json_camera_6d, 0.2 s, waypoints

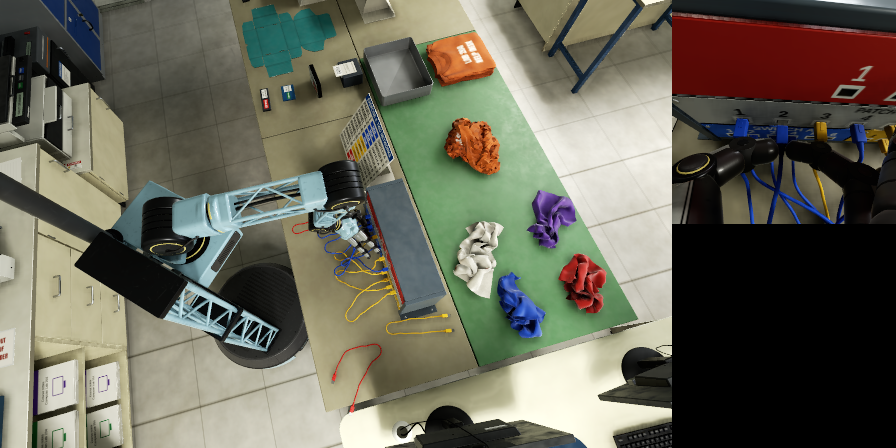R 135 18 1647, 73 12 67, 24 88 -41, 7, tips 0 -18 158, 30 125 157, 0 12 160, -30 121 160. Camera 1659, -5 -37 -93
{"arm": {"position": [0.135, 0.018, 1.647], "rotation": [0.643, -0.456, -0.616, 0.235, 0.882, -0.407], "gripper": 0.007, "thumb": [0.000, -0.018, 0.158], "index": [0.030, 0.125, 0.157], "middle": [0.000, 0.012, 0.160], "ring": [-0.030, 0.121, 0.160]}}

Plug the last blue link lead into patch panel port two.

{"arm": {"position": [0.141, 0.017, 1.649], "rotation": [0.619, -0.460, -0.636, 0.234, 0.882, -0.410], "gripper": 0.000, "thumb": [0.000, -0.011, 0.153], "index": [0.030, 0.127, 0.156], "middle": [0.000, -0.001, 0.152], "ring": [-0.030, 0.126, 0.156]}}
